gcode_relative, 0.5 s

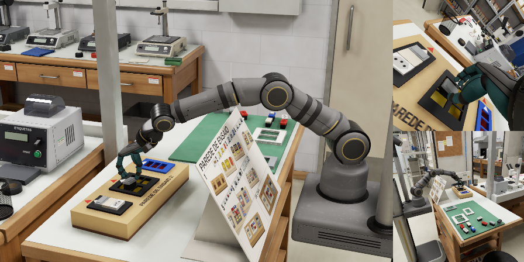R 651 191 99, -1 4 -100, 100 -9 -1, 30, tips 12 18 104, 18 60 105, 3 61 105. Base. Camera 21 1417 793, 30 -88 -38, -95 -33 0

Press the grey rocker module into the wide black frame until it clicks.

G91 G1 X0.9 Y0.3 Z3.5 A0.0 B0.0 C0.0 S0.0
M100 (thumb) 1.1 16.5 -3.0
M100 (index) -0.5 -13.9 -1.9
M100 (middle) 0.0 -12.0 -1.4
